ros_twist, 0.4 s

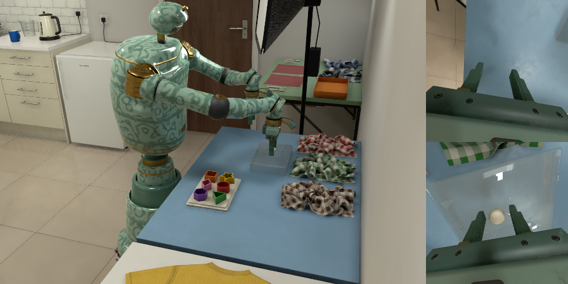R 563 -18 839, 0 0 -100, -4 -100 0, 47. L 428 230 870, 1 0 -100, -6 -100 0, 52. Base. Camera 737 -1626 1638, -24 87 -43, 97 25 -2

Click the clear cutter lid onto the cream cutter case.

right_twist: {linear: {x: 0.002, y: 0.000, z: -0.005}, angular: {x: 0.00, y: 0.00, z: 0.00}}
right_gripper: {position: 0.047}
left_twist: {linear: {x: 0.000, y: 0.000, z: 0.000}, angular: {x: 0.00, y: 0.00, z: 0.00}}
left_gripper: {position: 0.052}
cmd_vel: {linear: {x: 0.000, y: 0.000}, angular: {z: 0.000}}
